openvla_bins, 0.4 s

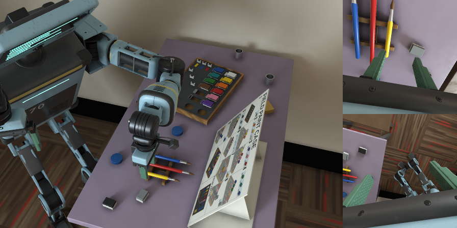R -409 91 945, 1 70 71, -98 14 -13, 110. L -75 175 1171, 1 70 72, -33 68 -65, 53. Base. Camera 1060, -1 -70 -71

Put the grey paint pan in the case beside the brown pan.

128 128 128 128 128 128 255 113 165 120 129 145 146 122 128 128 128
